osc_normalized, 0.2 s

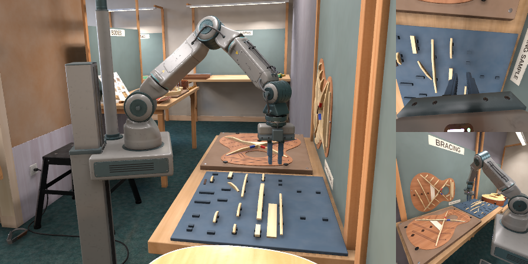R 498 -298 101, 0 1 -100, 99 -16 0, 20. Base. Camera 134 -1399 482, 10 97 -24, 99 -11 -3

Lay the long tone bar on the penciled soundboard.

[-0.045, -0.283, -0.010, 0.004, 0.003, -0.083, 0.64, 0.000, 0.000, 0.000]
